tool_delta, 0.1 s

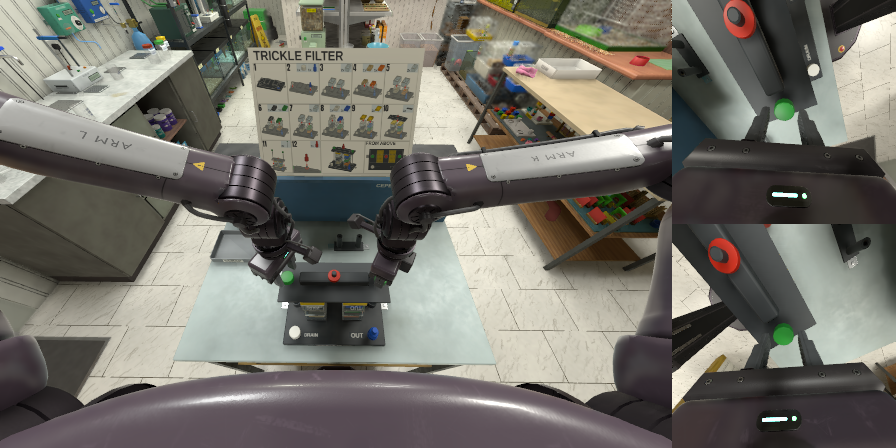R 111 493 230, 0 100 0, 47 0 88, 40. L -121 494 233, 0 100 0, -47 -1 -88, 40. Base. Head 0 52. Camera 724, 0 79 61, 100 0 0

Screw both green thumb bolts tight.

R499499497500500454500 L501501495501500454500 B500500500 E499500
